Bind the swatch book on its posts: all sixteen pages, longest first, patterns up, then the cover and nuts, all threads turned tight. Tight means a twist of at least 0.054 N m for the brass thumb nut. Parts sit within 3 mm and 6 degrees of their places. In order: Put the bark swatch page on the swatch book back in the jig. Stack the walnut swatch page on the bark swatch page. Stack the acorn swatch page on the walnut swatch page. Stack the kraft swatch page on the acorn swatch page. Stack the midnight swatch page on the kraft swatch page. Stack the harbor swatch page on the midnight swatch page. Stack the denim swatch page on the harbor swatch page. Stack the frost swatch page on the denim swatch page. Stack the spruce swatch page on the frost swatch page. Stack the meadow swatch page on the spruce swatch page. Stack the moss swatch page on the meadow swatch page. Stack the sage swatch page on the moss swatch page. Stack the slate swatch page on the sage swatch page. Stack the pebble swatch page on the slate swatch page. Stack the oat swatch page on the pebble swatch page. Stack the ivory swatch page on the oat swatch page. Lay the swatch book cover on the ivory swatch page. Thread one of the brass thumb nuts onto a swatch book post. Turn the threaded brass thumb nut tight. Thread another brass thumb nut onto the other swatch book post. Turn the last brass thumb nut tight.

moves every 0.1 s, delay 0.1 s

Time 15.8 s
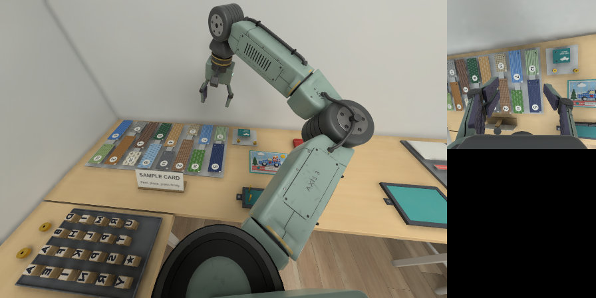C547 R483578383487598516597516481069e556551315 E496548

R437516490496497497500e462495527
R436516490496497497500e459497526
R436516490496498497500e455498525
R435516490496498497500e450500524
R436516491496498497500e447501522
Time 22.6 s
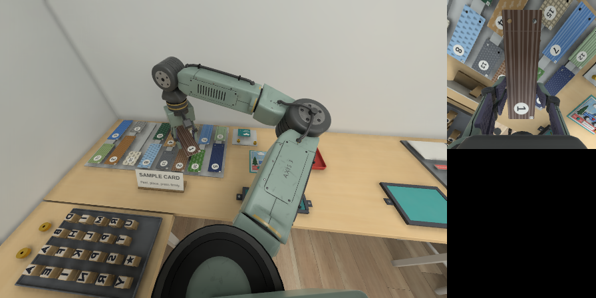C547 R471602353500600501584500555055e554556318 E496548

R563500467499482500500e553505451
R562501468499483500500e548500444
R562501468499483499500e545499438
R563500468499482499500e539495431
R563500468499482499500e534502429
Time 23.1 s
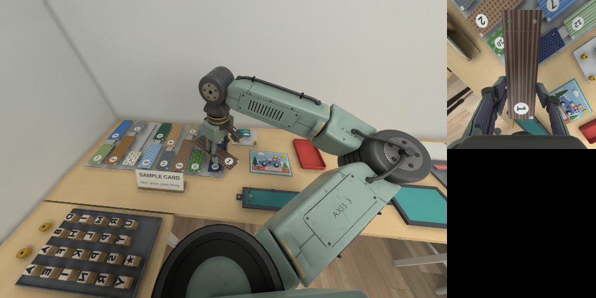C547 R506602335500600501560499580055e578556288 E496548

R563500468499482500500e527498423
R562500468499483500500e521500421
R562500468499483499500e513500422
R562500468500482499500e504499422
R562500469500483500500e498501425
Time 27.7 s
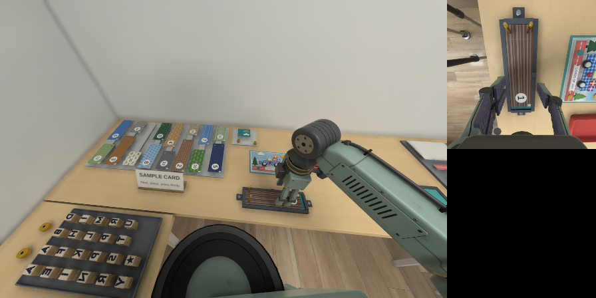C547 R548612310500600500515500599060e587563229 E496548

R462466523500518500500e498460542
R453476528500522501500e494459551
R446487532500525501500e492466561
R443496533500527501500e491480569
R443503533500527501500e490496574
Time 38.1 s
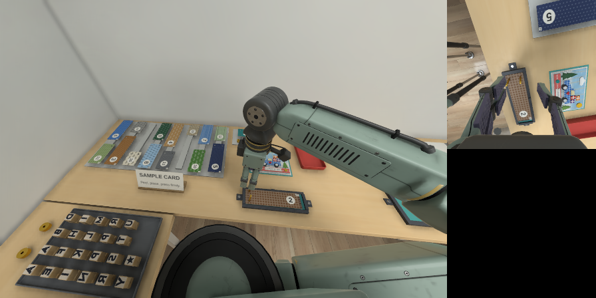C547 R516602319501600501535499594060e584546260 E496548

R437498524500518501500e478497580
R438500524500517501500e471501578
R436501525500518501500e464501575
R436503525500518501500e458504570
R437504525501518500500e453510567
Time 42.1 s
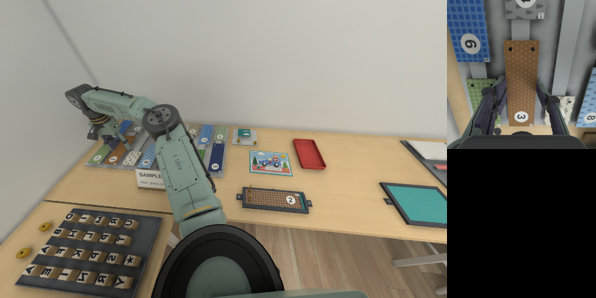C547 R381626370500600500600500490055e462565330 E496548

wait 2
R500494500
R501487499
R505473498500499500500
R511463496500497500500e513477501
R523455493500494500500e527472505
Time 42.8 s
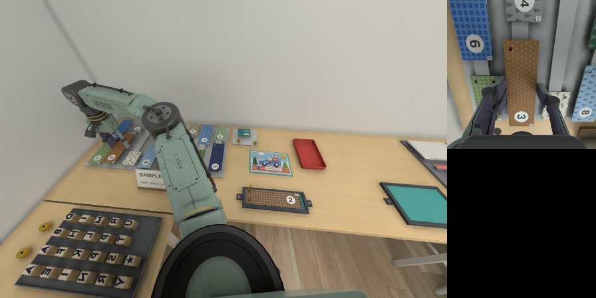C547 R383616370500600501600500492055e465560330 E496548

R535456487499491500500e542470507
R548463483499487500500
R558473479499484500500
R564484476499483499500e571485504
R564493476498483499500e568490499
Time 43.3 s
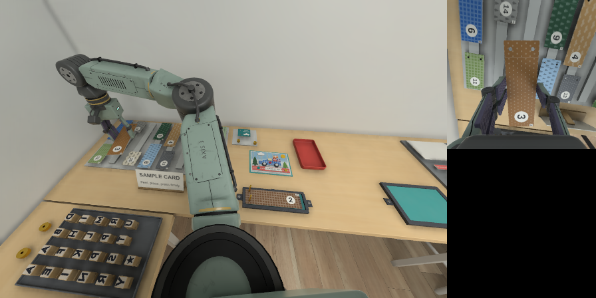C547 R408600360499600501599501515055e495548334 E496548

R566497475498482499500e569494495
R566500476499482499500e568499491
R566500476499483499500e566501486
R566501475499482499500e565506482
R566500475499482499500e565508477
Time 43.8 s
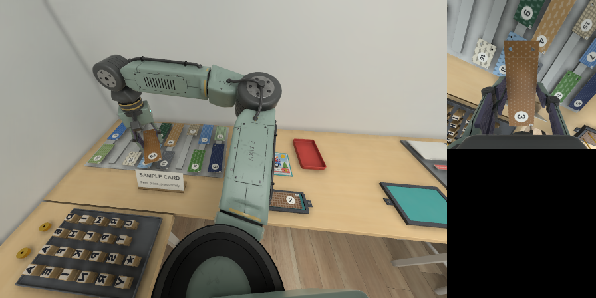C547 R442599348499600501589500545055e530547328 E496548

R566501476499482499500e563511473
R565500476499483500500e560514468
R565500476498483500500e557518464
R567500475499482499500e557521458
R566500476499482499500e553512449
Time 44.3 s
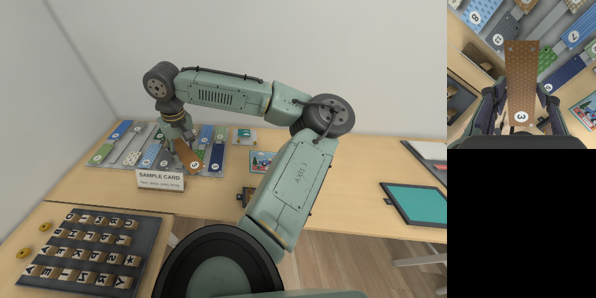C547 R473599336499600501573500568055e562555310 E496548

R564501476499482499500e549505440
R565501476499482499500e545499430
R565503476499483500500e539503425
R565504476499483500500e532503420
R566508476500482499500e524504416
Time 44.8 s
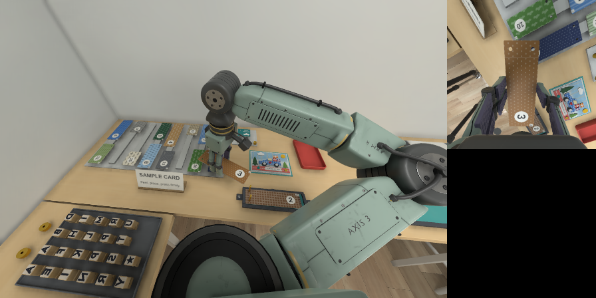C547 R506600324499600500549500587055e584557274 E496548

R566511476500482499500e515505416
R563515477500483500500e508513422
R561519478499484500500e501509426
R551520481500486499500e497511441
R543519484500488499500e496516456
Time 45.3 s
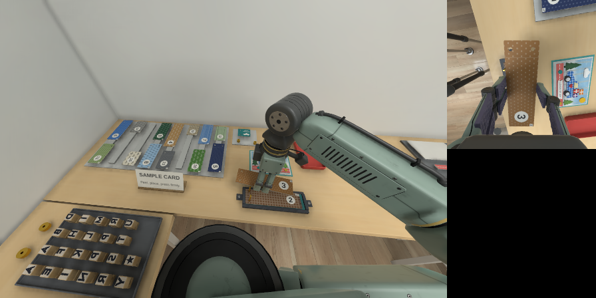C547 R541608311499600500518500598055e588562235 E496548

R528514490500492499500
R517510494500496499500
R507505498500498499500
hold
hold
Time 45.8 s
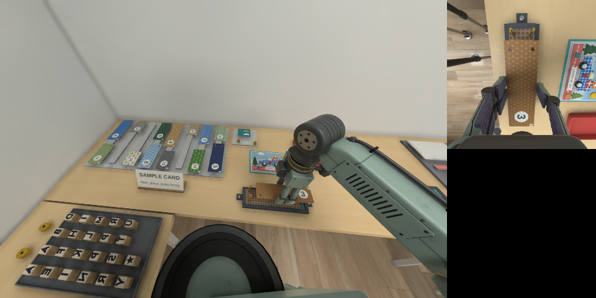C547 R549613308500600500510500600055e587567227 E496548

hold
R495499500
R490499501500501500500
R487499502
R486500502
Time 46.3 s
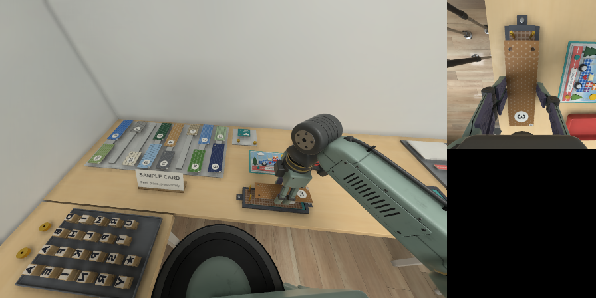C547 R546613308500600500511500599055e587566230 E496548

R487500502
R490501501500500501500
R494501501
hold
R499502500
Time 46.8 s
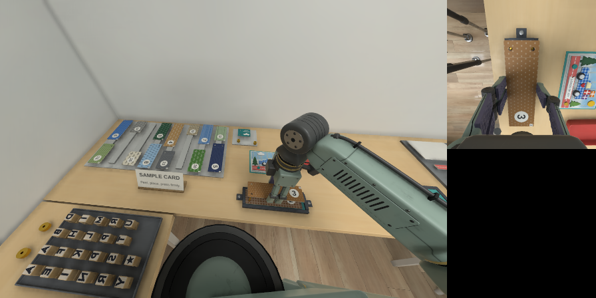C547 R541613309499600500511500599055e588566233 E496548

R500503500
R500505500e500500498
R500508500e500501498
R500512500e500502499
R500515500e500506501
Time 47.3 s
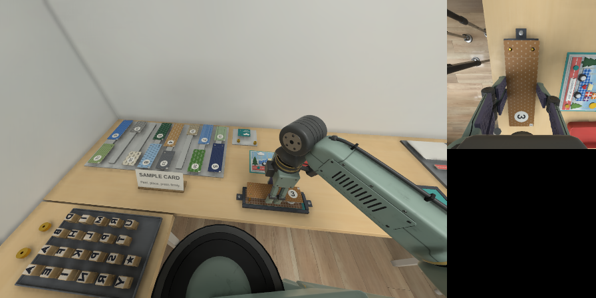C547 R541616309499600500511500599055e588567232 E496548

R500516500
R500517500
R500515500
R500512500
R500507500
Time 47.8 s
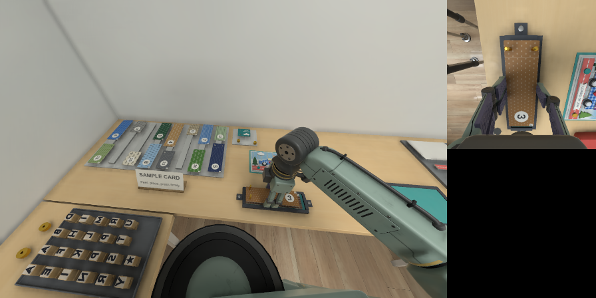C547 R541624309499600500511500599055e588571232 E496548

R500503500500500500510
R500501500500500500505
hold
hold
hold
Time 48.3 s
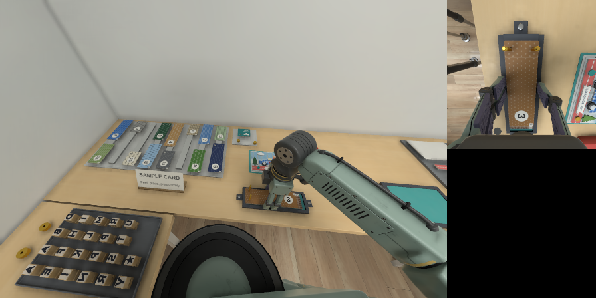C547 R541625309499600500511500599060e588572232 E496548

hold
R500495500
R499488500
R498476501500501500500
R495466504500502500500e499478509
R488458510500505500500e499469518
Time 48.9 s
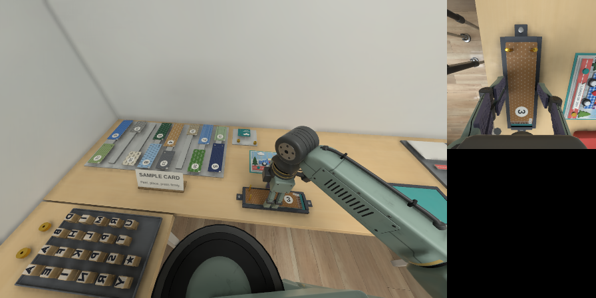C547 R540616310499600500512500599060e588567234 E496548

R480455517500509500500e497463531
R469459526500513500500e495460544
R460466533500517500500e490457554
R454479537500520500500
R452488540500521500500e484478568
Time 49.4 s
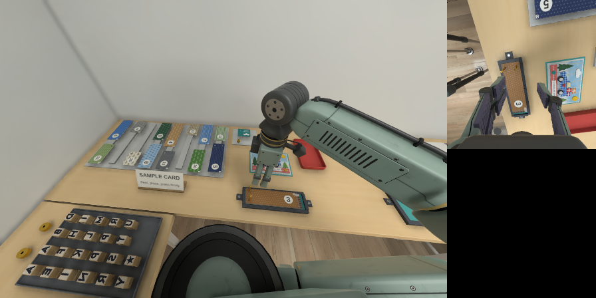C547 R526598321500600500532500595060e584546256 E496548

R449496542500522500500e483492573
R450501542501522501500e478500571
R450505542501522501500e474508570
R449507542501522500500e469507566
R450511542501522500500
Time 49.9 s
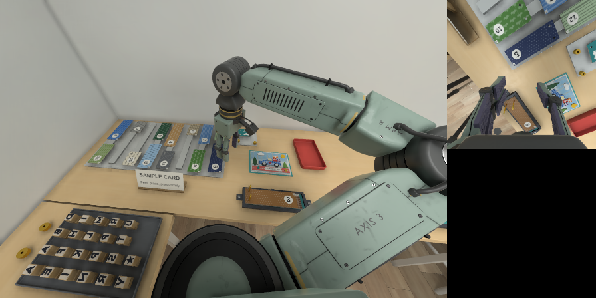C547 R500597343500600500566500575060e571545294 E496548

R451513541501521500500e463509554
R451515541501521500500e460514552
R451518541501521500500e456510546
R452520541501522500500e454505539
R452521540501521501500e452505535
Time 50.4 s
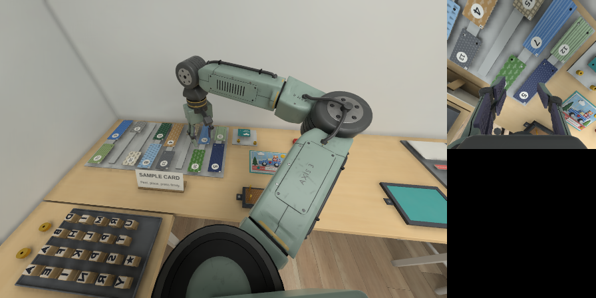C547 R475604364501600499589499545060e549548319 E496548

R452524540501521501500
R453525540501521500500
R455525538501520500500
R456524537501519500500
R462522533501517500500e452514516
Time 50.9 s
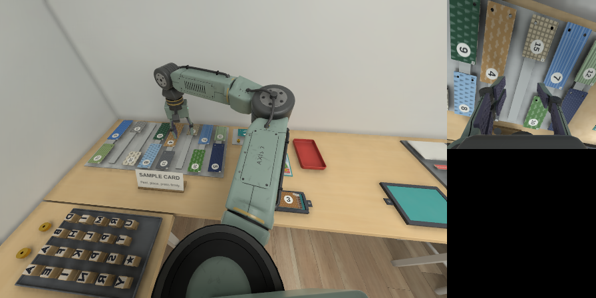C547 R450615383500600499600500510060e521555334 E496548

R469518527502514500500
R480512518502509500500
R489508511501506500500
R496505506
hold
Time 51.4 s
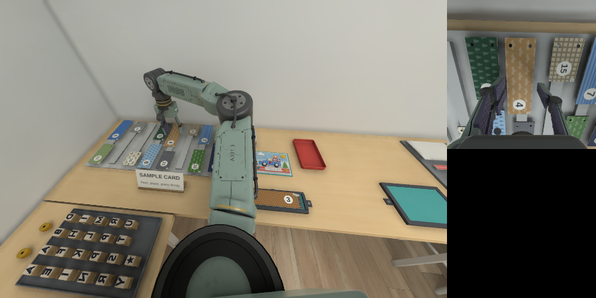C547 R438622394501600499600499490060e508560337 E496548

hold
hold
R500503501
R500505502
R501507501
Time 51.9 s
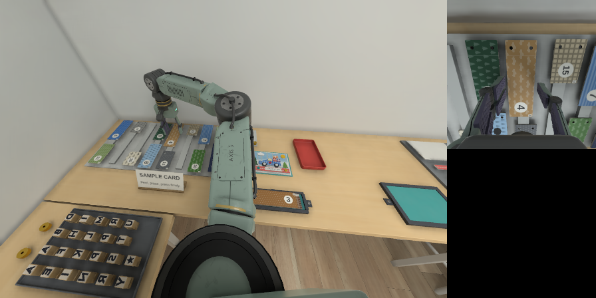C547 R438623394500600500600500490060e508560337 E496548

R501507501
R501507500
R500506500
R500504500
R500502500
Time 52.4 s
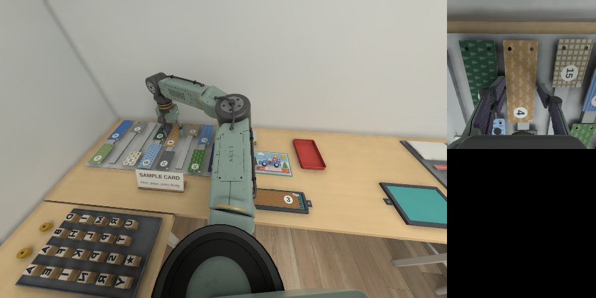C547 R438626394501600500600499490060e508562337 E496548

hold
R500501500500500500488
R500500500
hold
hold
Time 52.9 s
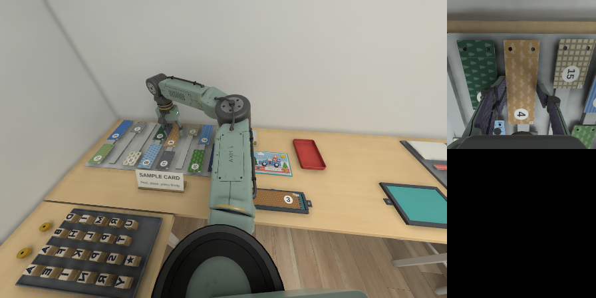C547 R438627394501600500600499490055e508562338 E496548

hold
R500500500500500500492
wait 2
R500494500
R500487500
R502474499500499500500e500485497
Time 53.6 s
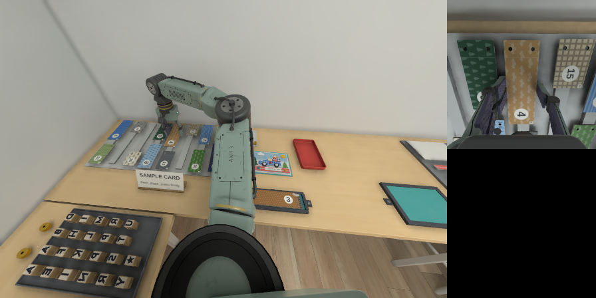C547 R438625394500600500600500490055e508561337 E496548

R505464496500498500500e504479495
R512459491500495500500e514477492
R521463483500491500500
R533474475500487500500
R544484467499483500500
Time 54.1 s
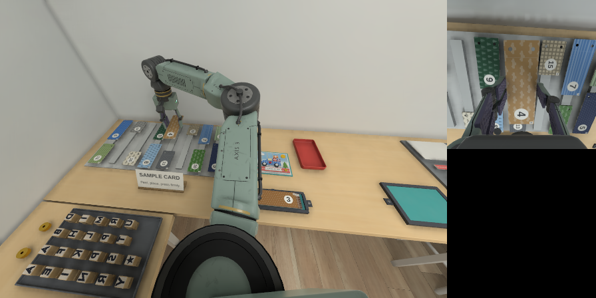C547 R444607389500600501600500500055e519551333 E496548

R551494462499480500500e560490477
R554499458499478500500
R554500457499478499500
R554501458499478499500
R555501458498478499500e554504461
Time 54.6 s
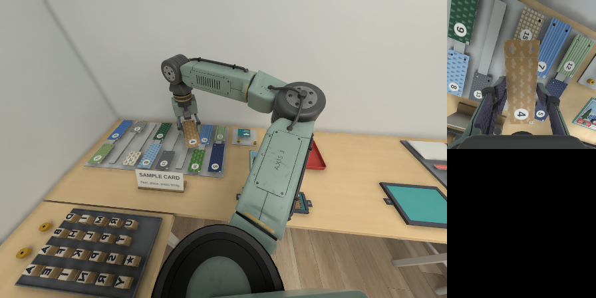C547 R470605369500600502594499535055e550549318 E496548

R555501457498478500500e552505456
R554500458499478500500e549509453
R555501457499477500500e547514449
R555501457499477499500e543516445
R554501458499478499500e538518442
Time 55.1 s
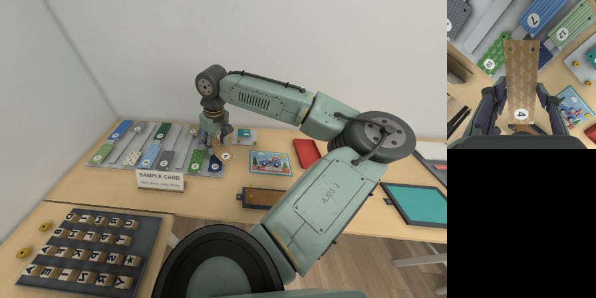C547 R499605347500600501572499569055e575554293 E496548

R555501458499478500500e534521437
R556500458499478500500e528513430
R554500459499478499500e520507427
R553501458499478499500e513503422
R553503458499478500500e506505420
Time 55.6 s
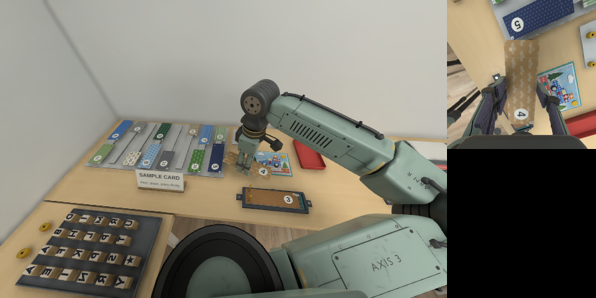C547 R527605326500600501540499592055e588560256 E496548

R551505460499479500500e498499422
R542511467499483500500e494504439
R531516477500488499500e495514458
R518518487500493499500e498518477
R508515494e499511491
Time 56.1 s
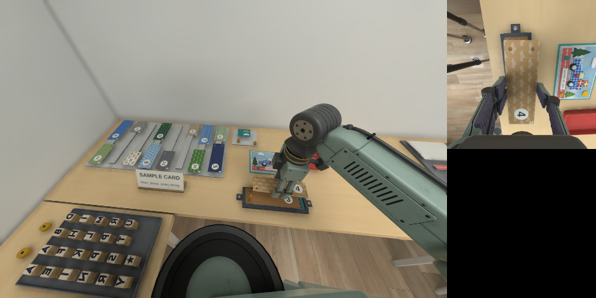C547 R548611309500600501511499599055e587566228 E496548

R502508498499499500500e500503498
R500503500500499500500
hold
R500500500
hold
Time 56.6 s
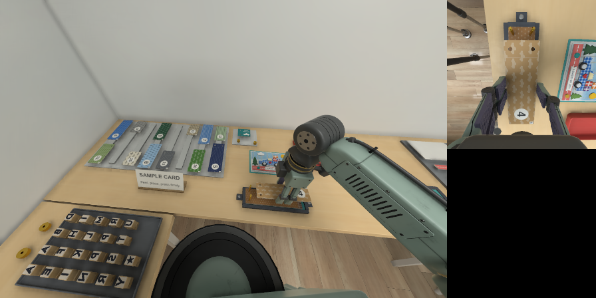C547 R549613308500600501509499600055e587566227 E496548

hold
R495500501500501500500
R490500501
R487499501
R486499501
R487500501
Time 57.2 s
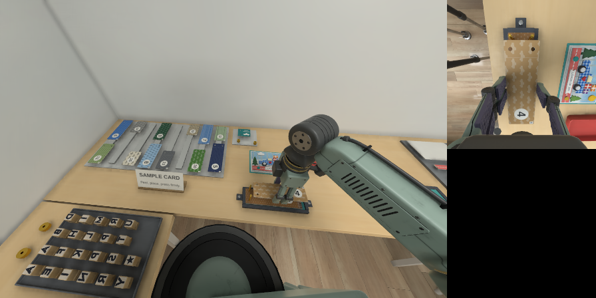C547 R545613309500600501510499599055e587565230 E496548

R490501501
R495501500
R498501500
R499502500
R499503500
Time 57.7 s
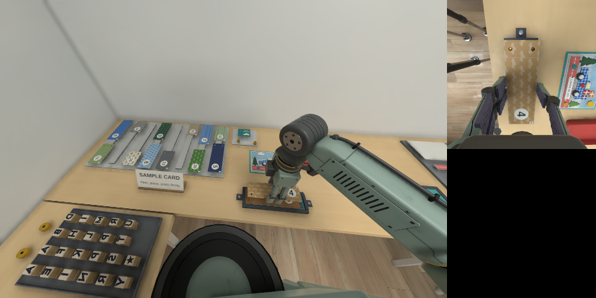C547 R542613309500600501510499599055e588565232 E496548

R500505500
R500507500
R500510500
R500513500e500504499
R500515500e500504499
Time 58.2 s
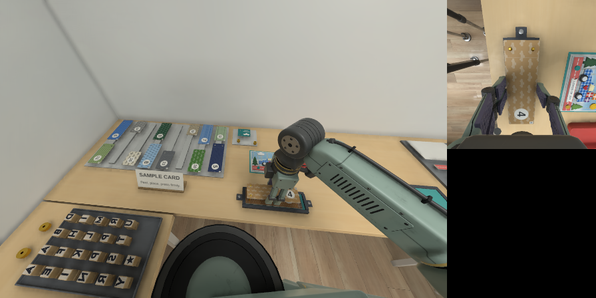C547 R541617309500600501510499599055e588567232 E496548

R500516500e500506500
R500514500e500506500
R500511500
R500506500
R500503500500501500510
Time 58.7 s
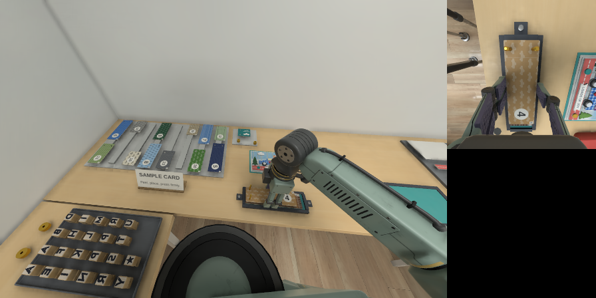C547 R541624309500600501510499599055e588570231 E496548

R500501500500501500505
R500501500500500500500
hold
hold
hold
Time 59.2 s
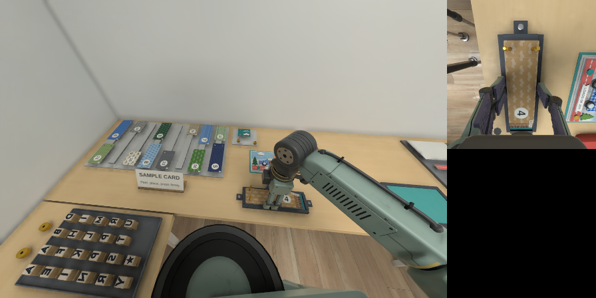C547 R541624309500600501510499599060e588570231 E496548

R500494500
R500486500
R500473500
R499462501500501500500e498479503
R496452505500505500500e497470509
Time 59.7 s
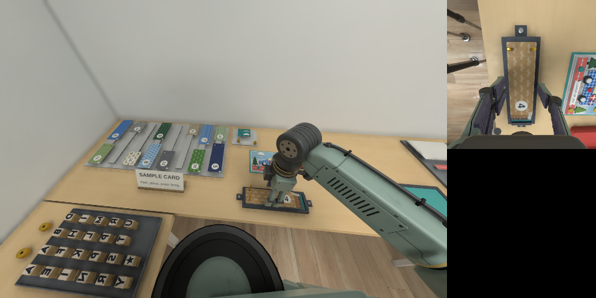C547 R541615309500600501511499599060e587565232 E496548

R490450510500509500500e496465517
R482459518500516500500e495462527
R475471525499523500500e493459535
R469485531499529501500e491463543
R465493535500532501500e492478552
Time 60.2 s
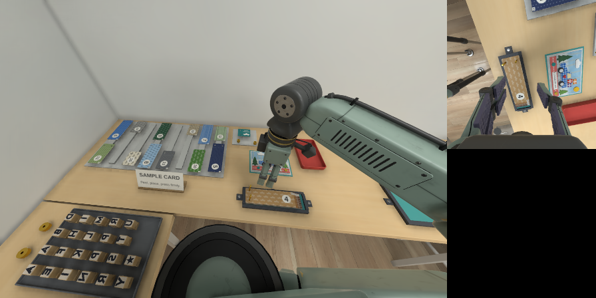C547 R531596319500600500542500591060e584546247 E496548

R464498536501534500500e493492558
R463500537501535500500e491497560
R464500536500534500500e488500558
R464500536500534501500e485504556
R464501536501534500500e481501552
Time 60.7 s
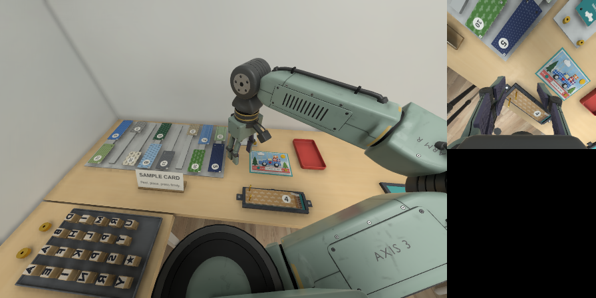C547 R512596338500600499587500549060e578543277 E496548

R465502535501533500500e479503549
R466508533501532500500e479507546
R470517530501529501500e479506538
R476530524501523501500e484506528
R483540518501517500500e489510521
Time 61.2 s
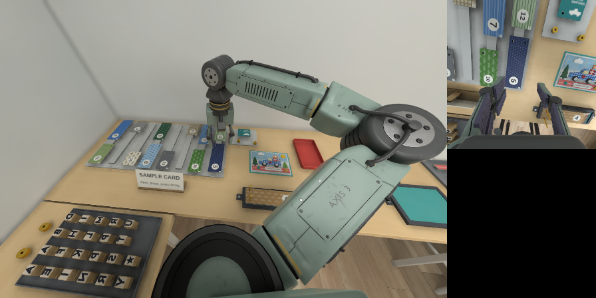C547 R496603354500600499600500499060e567545299 E496548

R491545510501509500500e496515514
R497544504e501519509
R500534500e504517504
R500521499500500501500e503510501
R500510500
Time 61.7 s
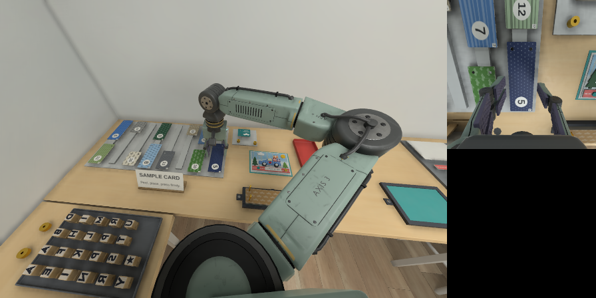C547 R493621356500600500600500490060e566553304 E496548

hold
hold
hold
R501503500
R501506500
R500508500
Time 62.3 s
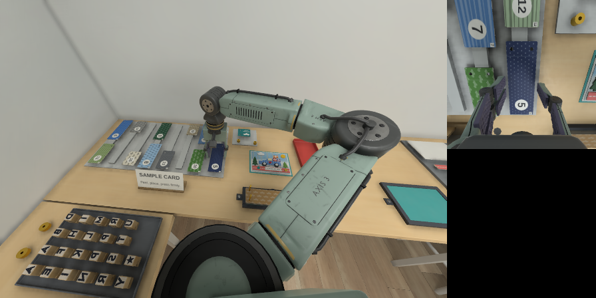C547 R493623357500600500600500490060e567554304 E496548

R500508500
R500507500
R500506500
hold
hold
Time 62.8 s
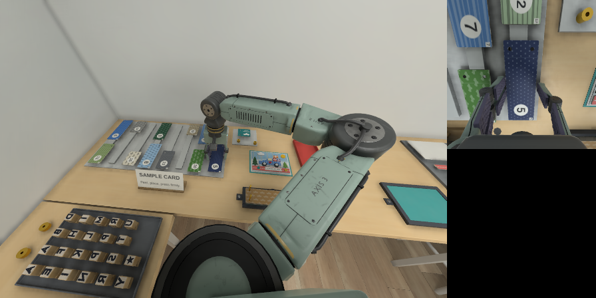C547 R493626357500600500600500490060e567555305 E496548

R500500500500500500488
hold
R500500500
hold
hold
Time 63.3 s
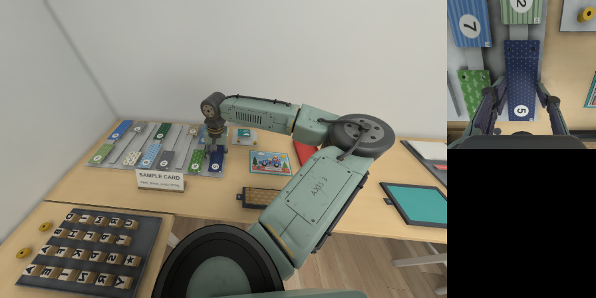C547 R493626357500600500600500490055e567555305 E496548

R500500500500500500492
hold
hold
R500494500
R500487500
R500476500
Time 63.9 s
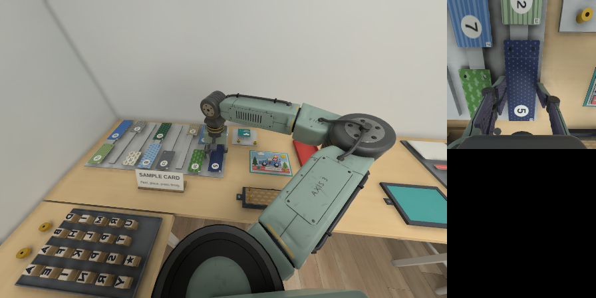C547 R493623357500600500600500490055e567554305 E496548

R501465499500499500500e498482494
R505456496500496500500e500478489
R510453491500492500500e505482484
R518461484500485500500e512490477
R526472477500479499500e518497471
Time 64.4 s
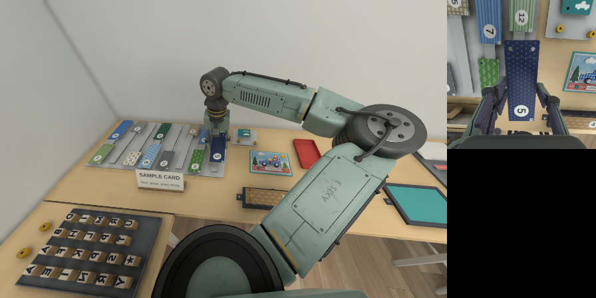C547 R497603353500600501600500502055e569546297 E496548

R533485471499474499500e524507466
R538493467499470500500e527516461
R541499465499467500500e528522457
R541500465499467499500e524520455
R541501465499467499500e519510448
